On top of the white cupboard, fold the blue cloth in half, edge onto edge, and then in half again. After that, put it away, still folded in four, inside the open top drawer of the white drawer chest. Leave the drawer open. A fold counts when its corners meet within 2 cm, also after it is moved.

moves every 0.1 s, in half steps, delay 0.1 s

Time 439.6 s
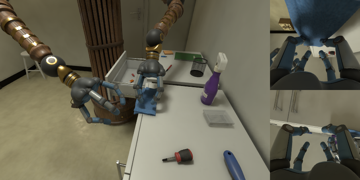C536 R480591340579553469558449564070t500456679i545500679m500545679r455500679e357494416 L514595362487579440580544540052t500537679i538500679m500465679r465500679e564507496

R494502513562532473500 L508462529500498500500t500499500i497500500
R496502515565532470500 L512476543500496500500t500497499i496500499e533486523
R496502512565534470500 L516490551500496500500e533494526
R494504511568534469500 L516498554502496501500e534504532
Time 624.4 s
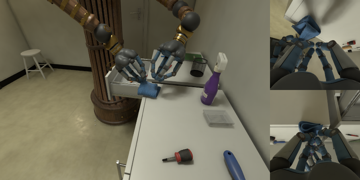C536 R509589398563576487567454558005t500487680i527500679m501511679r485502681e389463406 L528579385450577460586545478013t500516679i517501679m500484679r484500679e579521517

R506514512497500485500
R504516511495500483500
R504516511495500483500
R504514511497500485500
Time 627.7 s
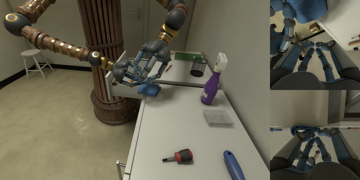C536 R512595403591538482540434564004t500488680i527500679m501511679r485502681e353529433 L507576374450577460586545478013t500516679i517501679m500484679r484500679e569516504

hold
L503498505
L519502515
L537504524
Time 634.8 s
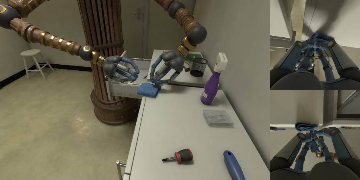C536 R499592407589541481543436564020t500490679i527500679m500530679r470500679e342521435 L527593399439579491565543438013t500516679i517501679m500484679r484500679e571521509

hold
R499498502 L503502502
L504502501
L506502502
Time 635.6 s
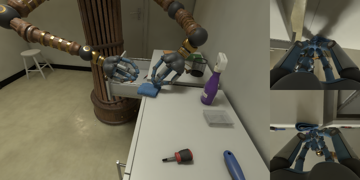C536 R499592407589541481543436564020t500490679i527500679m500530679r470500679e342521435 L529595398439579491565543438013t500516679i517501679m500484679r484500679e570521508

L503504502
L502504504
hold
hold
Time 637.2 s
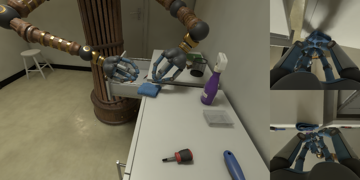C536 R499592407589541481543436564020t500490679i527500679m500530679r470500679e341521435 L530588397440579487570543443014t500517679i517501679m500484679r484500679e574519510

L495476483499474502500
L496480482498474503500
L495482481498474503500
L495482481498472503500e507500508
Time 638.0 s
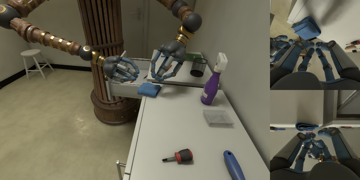C536 R499592407589541481543436564020t500490679i527500679m500530679r470500679e342521435 L528580387448577463585545474014t500517679i517501679m500484679r484500679e579520516

L498492496499492502500
hold
hold
Rt500493500i508500499m500492500r508500500
hold
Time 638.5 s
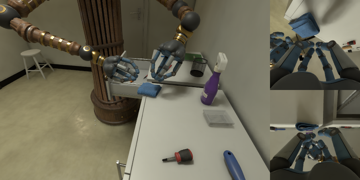C536 R499592407589541481543436564020t500490679i527500679m500530679r470500679e342521435 L527579385450577460586545478014t500517679i517501679m500484679r484500679e579521517

Ri508500499m500492500r508500500
Ri510500500m500493500r508500500
Ri511500501
Ri512500501
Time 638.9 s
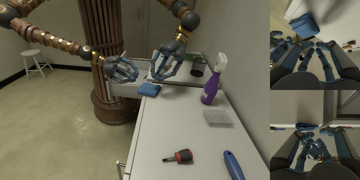C536 R499592407589541481543436564018t500483679i537500678m500521679r479500679e342521435 L527579385450577460586545478014t500517679i517501679m500484679r484500679e579521517

Ri512500501
Ri512500501
Ri512500500m500499500
Ri512500500
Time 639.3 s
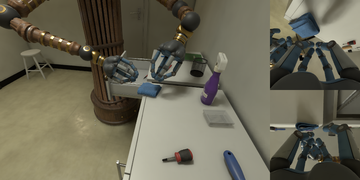C536 R499592407589541481543436564015t500483679i552500679m500518679r483500679e342521435 L527579385449577460586545478014t500517679i517501679m500484679r484500679e579521517

Ri509500500
hold
R500498500501500498500 L499500504
R498500483505500497500 L490506515501500498500
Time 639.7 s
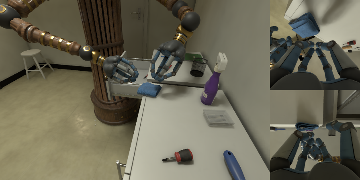C536 R499592407589541481543436564015t500483679i563500679m500517679r483500679e342521435 L527579385449577460586545478014t500517679i517501679m500484679r484500679e579521517

R493502464511498496500 L480514525504500495500
R490502451514496496500 L472518532504500495500e505504509
R488504447515498494500 L469520536504500495500
R488504447516498492500 L469520536505500494500
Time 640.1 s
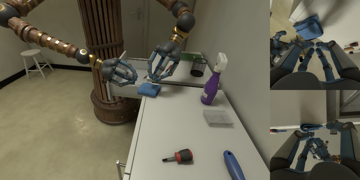C536 R498592400591539485540430559015t500483679i564500679m500517679r483500679e342519433 L524582390452579462587544479014t500517679i517501679m500484679r484500679e580522519

R489502446515498494500 L470522535505500494500
R494504447515498494500 L476528527
R501506450513498493500 L482534519501502498500
R522504466508498496500 L489530514
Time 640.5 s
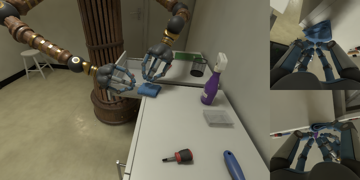C536 R495594388593536492535421551015t500483679i564500679m500517679r483500679e346517430 L518588396455582464589541480014t500517679i517501679m500484679r484500679e581524522

R539502483 L494520511e495504496
R539502493 L498512506
R527500498 L500508503
R514498501 L499506504
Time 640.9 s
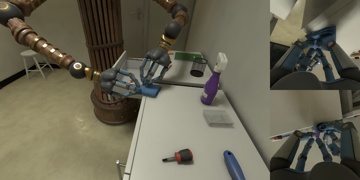C536 R502595382594534494533419548015t500483679i564500679m500517679r483500679e354518426 L516594398455582465589540480014t500517679i517501679m500484679r484500679e580526522

L498504503
L499504502
Li499499500
L502500504
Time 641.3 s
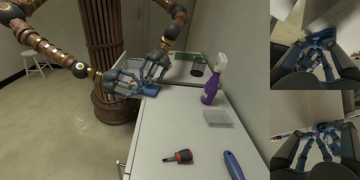C536 R503595382594534494533419548015t500483679i564500679m500517679r483500679e355519425 L516595398455582465589540480014t500517679i517501679m500484679r484500679e580527522

hold
hold
hold
R503496502 L500500503t500499500
R507496501 L500502503
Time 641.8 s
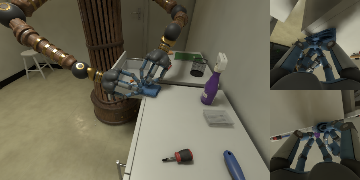C536 R504595382594534494533419548015t500483679i564500679m500517679r483500679e355519425 L516595398455582465589540480013t500517679i516500679m500484679r484500679e580527523

R508496499
R508496496 Lt500500499
R507496495
R505498497 Lt500501500
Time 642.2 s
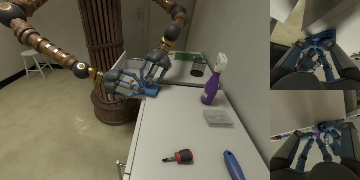C536 R505594381594534494533419548015t500483679i564500679m500517679r483500679e357518424 L516596398455582465589540480012t500515678i516500679m500484679r484500679e580527523

R502498497
R504496495
R504496495 Lt500501500i501501499
R504498495
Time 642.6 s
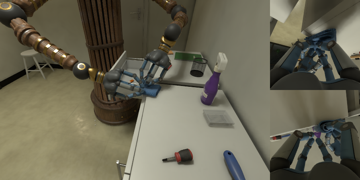C536 R506594379594534494533419548015t500483679i564500679m500517679r483500679e358518424 L516596398455582465589540480013t500516679i516500679m500484679r484500679e580527523

R502498494
R504498495 Lt500501501i500500501
R505498497
R505498497
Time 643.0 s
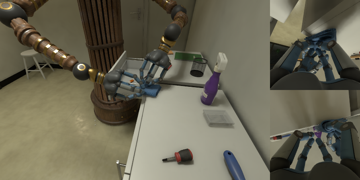C536 R507594378594534494533419548015t500483679i564500679m500517679r483500679e359518423 L516596398455582465589540480013t500517679i516500679m500484679r484500679e580527523

hold
hold
Li501500500
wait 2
R502496501
R506494499
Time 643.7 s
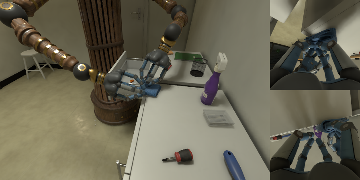C536 R507594377594534494533419548015t500483679i564500679m500517679r483500679e360518423 L516596398455582465589540480013t500517679i516500679m500484679r484500679e580527523

R506492499
R506494499
R504494501
R503496500 L500496503
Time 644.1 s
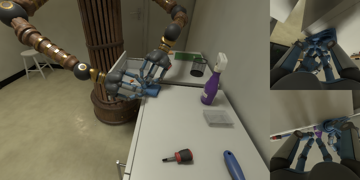C536 R508594376594534494533419548015t500483679i564500679m500517679r483500679e361517422 L516596398455582465589540480013t500517679i516500679m500484679r484500679e580527523

L500494503t500500501
R498496499 Lt500499500
R498496499
R500498497
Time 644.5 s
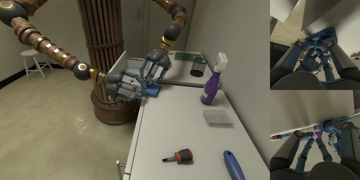C536 R508593376594534494533419548015t500483679i564500679m500517679r483500679e361517422 L516595398455582465589540480013t500516679i516500679m500484679r484500679e580527523

R498498499
R498498499 Lt500501500
hold
hold
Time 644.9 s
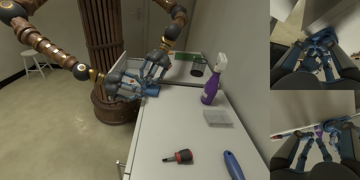C536 R508593375594534494533419548015t500483679i564500679m500517679r483500679e361517422 L516595398455582465589540480013t500516679i516500679m500484679r484500679e580527523

hold
L500500503
hold
R500498500
R500498497
R498496496
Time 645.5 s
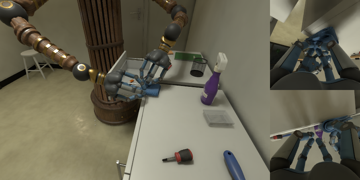C536 R508593375594534494533419548015t500483679i564500679m500517679r483500679e361517422 L516596398455582465589540480013t500516679i516500679m500484679r484500679e580527523

R498496496
R498498499
hold
hold
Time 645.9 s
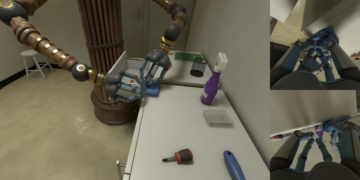C536 R508593373594534494533419548015t500483679i565501679m500517679r483500679e362517421 L516596398455582465589540480013t500516679i516500679m500484679r484500679e580527523

hold
L500500503
R499498504
R497498508 L500500503
R494498508
R492500507
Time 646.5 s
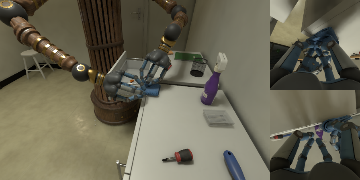C536 R507593374594534494533419548015t500483679i565501679m500517679r483500679e361517422 L516596398455582465589540480013t500516679i516500679m500484679r484500679e580527523

R492500507
R489500507
R487498507
R478498508 L500496503
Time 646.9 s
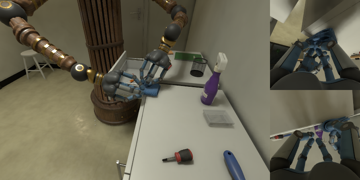C536 R505594375594534494533419548015t500483679i565501679m500517679r483500679e359517422 L516596398455582465589540480013t500516679i516500679m500484679r484500679e580527523

R469496511 L500494503
R463496512 L500492503
R462496513 L500492503
R463498514 L500490503
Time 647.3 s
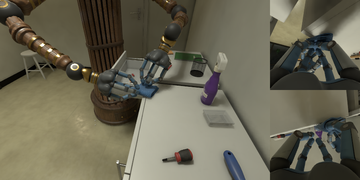C536 R499594377594534494533419548015t500483679i565501679m500517679r483500679e354516425 L516595398455582465589540480013t500516679i516500679m500484679r484500679e580527523

R470496519 L500486503
R482496529496500502500 L503476500
R496496538489502504500 L507466495
R506494541489502504500 L514462488499500502500
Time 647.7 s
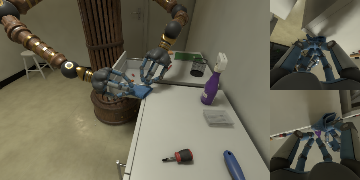C536 R492593381593535493534419549015t500483679i565500679m500517679r483500679e347515428 L516592398455582465589540480013t500517679i517500679m500484679r484500679e580526522

R511494541489500504500 L523462480498500503500
R511496541489500504500 L529468472496500505500e498482483
R511496541491502505500 L532472469495500506500
R511496541491502505500 L531476471495500506500
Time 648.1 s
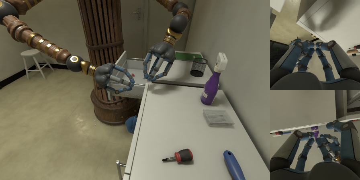C536 R494593389592537489537425555015t500483679i565500679m500517679r483500679e344517431 L521585393453580463588542479013t500517679i517500679m500484679r484500679e581522520

R509496540489502504500 L528478474496500505500
R509494540489502504500 L522482479495498503500
R509494540490502503500 L517486485
R510496539492500504500 L509494495499500502500
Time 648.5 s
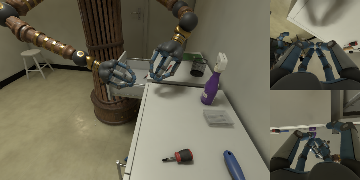C536 R496592398590540484541431560015t500483679i565500679m500517679r483500679e342518433 L526580387450577461587545478013t500517679i517500679m500484679r484500679e580521517

R510498533492500504500
R505498519 L500498503
R501498508
hold
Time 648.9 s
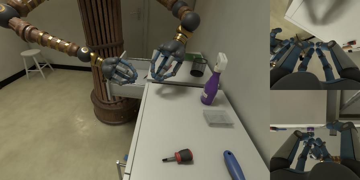C536 R498592404589541481542435563015t500483679i565500679m500517679r483500679e341520434 L527579385449577461586545478013t500517679i517500679m500484679r484500679e579521517

hold
R487504500500506503500 L502478507497494500500
R471510498502512507500 L501454511497486500500e522484517
R454516497503516510500 L500430516497480500500e531474522
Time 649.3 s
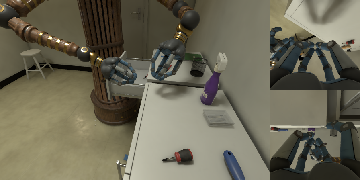C536 R496593403588542479545436562015t500483679i565500679m500517679r483500679e341520435 L528576386451576458587545481013t500517679i517500679m500484679r484500679e580521518

R442522495504520511500 L500416520497476500500e534470524
R435526492507524513500 L498408522496474502500e533470526
R433528491506524515500 L500402520496474502500e530468521
R436532490505524517500 L502402520498472503500e526466515
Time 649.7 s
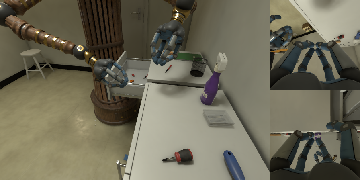C536 R482598401580551467560438550015t500483679i565500679m500517679r483500679e334518440 L528558389460575447589545496013t500517679i517500679m500484679r484500679e589514524

R441534491506526515500 L501402521498472503500e523464513
R446536491508526516500 L501400521496472502500e519460508
R451538492509524517500 L501402521496472502500e516460505
R456540491514520518500 L500402520496472502500e511458496
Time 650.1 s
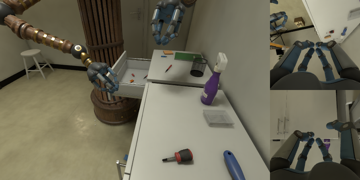C536 R469607398566561457575444534015t500483679i565500679m500517679r483500679e330518443 L529536393472573438587547515013t500517679i517500679m500484679r484500679e595506528

R460542489516518518500 L500404520496472502500e507456491
R467544487516518518500e536470454 L500402520496472502500e504454488
R473546489516518518500 L500402520496472502500e502448484
R475548490518518519500 L500402520497472500500
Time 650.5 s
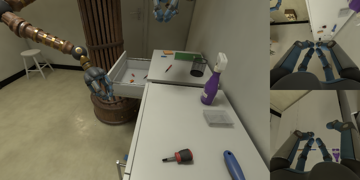C536 R460618396551574457586451516015t500483679i565500679m500517679r483500679e333513437 L529514397485571431581548532013t500517679i517500679m500484679r484500679e597496528

R475548490518518519500 L500402520497472500500
R476546489518518516500 L500400520496472502500
R476546489518518516500 L500402520496472502500e490436474
R477542490516516518500 L500408520497472500500e488428473
